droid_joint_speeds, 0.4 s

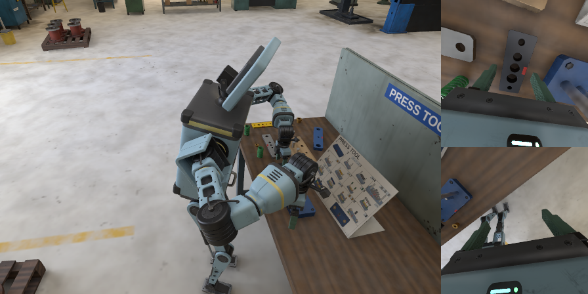R joints 131 73 -101 122 107 -100 50, 345 -350 315, 0 1 -100, 0 -100 -1, 110. L joints 87 59 -103 132 67 -76 101, 302 244 50, 0 0 -100, 42 -91 0, 73. Torso joints 505. Base. Camera 250 -1042 1087, -18 78 -60, 97 23 0

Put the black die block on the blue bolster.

[0.00, 0.00, 0.00, 0.00, 0.00, 0.00, 0.00, 0.00, -0.05, -0.02, -0.02, -0.03, -0.05, 0.03, 0.01, 0.34, 0.000, 0.000, 0.000, 0.000]
